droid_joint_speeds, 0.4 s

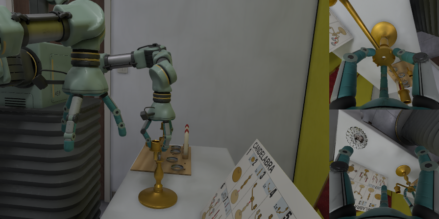R joints 101 72 -79 133 -120 129 107, 329 -329 309, 0 0 -100, 0 100 0, 142, tips 0 -82 147, 71 41 147, -71 41 147. L joints 101 6 -106 92 -106 90 -122, 465 -42 201, 0 1 -100, -100 -1 0, 47, tips 0 31 146, 26 -16 146, -28 -17 146. Torso joints 370. Base. Camera 551 -845 464, -9 98 -17, 99 10 4

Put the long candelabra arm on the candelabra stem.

[0.00, 0.00, 0.00, 0.00, 0.00, 0.00, 0.00, 0.00, 0.000, 0.000, 0.000, 0.000, 0.000, 0.000, 0.000, 0.000, 0.000, -0.04, 0.00, -0.02, 0.00, -0.03, -0.04, 0.04, 0.77, 0.000, 0.000, 0.000, 0.000, 0.000, 0.000, 0.000, 0.000, 0.000, 0.000, 0.000, 0.000, 0.000]
